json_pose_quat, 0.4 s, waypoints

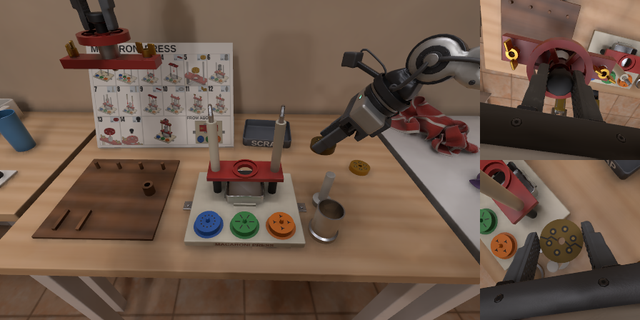R 512 -174 934, 27 48 -83, 86 -51 -1, 50. L 548 228 1142, 0 0 -100, -2 -100 0, 28. Base. Head 0 40. Camera 126 0 1204, 76 0 -64, 0 -100 0
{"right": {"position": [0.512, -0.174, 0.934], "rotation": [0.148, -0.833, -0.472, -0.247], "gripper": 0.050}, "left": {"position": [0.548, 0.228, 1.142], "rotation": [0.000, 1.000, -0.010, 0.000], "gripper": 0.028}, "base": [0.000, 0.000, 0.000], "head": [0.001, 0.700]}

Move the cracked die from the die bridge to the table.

{"right": {"position": [0.573, -0.181, 0.885], "rotation": [0.157, -0.811, -0.503, -0.254], "gripper": 0.040}, "left": {"position": [0.547, 0.228, 1.144], "gripper": 0.018}, "head": [0.003, 0.699]}
